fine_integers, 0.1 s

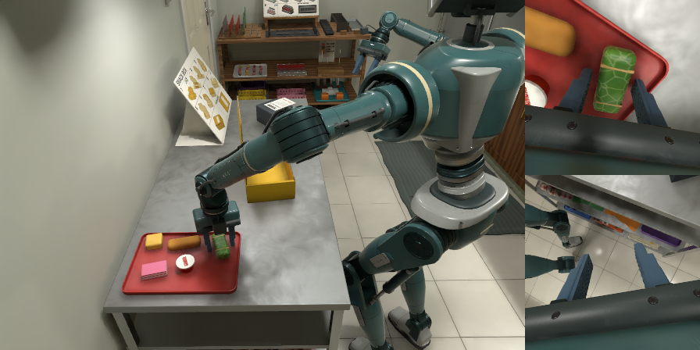R 505 -193 1019, -3 56 -83, 100 3 -2, 55. L 219 615 822, 0 0 -100, -29 -96 0, 52. Base. Camera -419 884 1533, 68 -44 -58, -56 -83 -4
50467,-19271,101865,-18482,-18945,-5525,5494,21871,61506,82214,31063,-4676,-10,5216,0,0,0

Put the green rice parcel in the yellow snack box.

50465,-19271,101866,-18481,-18946,-5525,5494,21875,61480,82216,31058,-4683,-10,4300,-1,4,-1
